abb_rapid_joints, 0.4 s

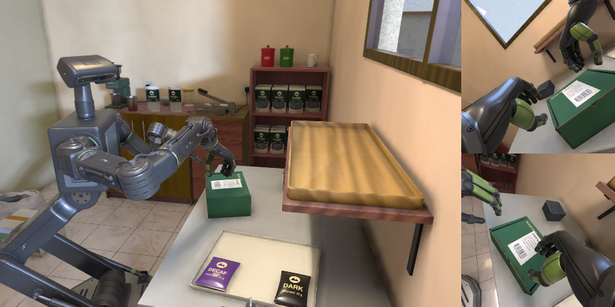R joints 93 48 -78 107 87 -69 36, 486 -119 155, -15 14 -98, 88 47 -7, 42, tips 15 19 124, 21 75 125, 4 76 125, -13 76 122, -28 77 110. L joints 38 13 -44 139 -9 -99 39, 449 41 156, 57 -11 -81, -80 13 -58, 31, tips 15 -23 124, 21 -70 125, 4 -70 125, -13 -70 121, -27 -72 109. Torso joints 289. Base. Camera 416 -1259 636, 10 94 -34, 99 -11 0
T_ROB_R: MoveAbsJ [93.0,48.3,-78.0,106.6,86.8,-69.4,35.7], vmax, fine, tool0;
T_ROB_R: g_MoveTo 41.6;
T_ROB_R: Set_thumb [15.0,18.7,124.1];
T_ROB_R: Set_index [21.2,75.0,125.3];
T_ROB_R: Set_middle [4.1,75.5,125.1];
T_ROB_R: Set_ring [-12.6,75.6,121.9];
T_ROB_R: Set_little [-27.7,77.0,109.6];
T_ROB_L: MoveAbsJ [37.9,13.3,-44.4,139.3,-8.5,-98.6,38.9], vmax, fine, tool0;
T_ROB_L: g_MoveTo 31.2;
T_ROB_L: Set_thumb [14.8,-23.5,124.0];
T_ROB_L: Set_index [21.1,-69.7,125.3];
T_ROB_L: Set_middle [4.2,-69.8,125.1];
T_ROB_L: Set_ring [-12.6,-70.2,121.3];
T_ROB_L: Set_little [-27.5,-72.2,109.4];
Set_torso [288.9];
Set_base [0.0,0.0,0.0];

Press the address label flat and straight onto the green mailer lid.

T_ROB_R: MoveAbsJ [92.6,58.2,-75.4,110.8,84.6,-68.3,40.2], vmax, fine, tool0;
T_ROB_R: Set_thumb [15.1,18.9,124.6];
T_ROB_R: Set_index [21.2,75.1,125.3];
T_ROB_R: Set_middle [4.1,76.0,125.0];
T_ROB_R: Set_ring [-12.1,76.3,122.0];
T_ROB_R: Set_little [-27.7,77.2,109.6];
T_ROB_L: MoveAbsJ [37.8,13.3,-44.3,139.2,-8.5,-98.5,39.0], vmax, fine, tool0;
T_ROB_L: g_MoveTo 31.6;
T_ROB_L: Set_thumb [15.0,-23.4,124.0];
T_ROB_L: Set_index [21.0,-69.5,125.3];
T_ROB_L: Set_middle [4.2,-70.4,125.0];
T_ROB_L: Set_ring [-12.6,-70.0,121.3];
T_ROB_L: Set_little [-27.5,-72.4,109.4];
Set_base [0.1,0.0,0.0];
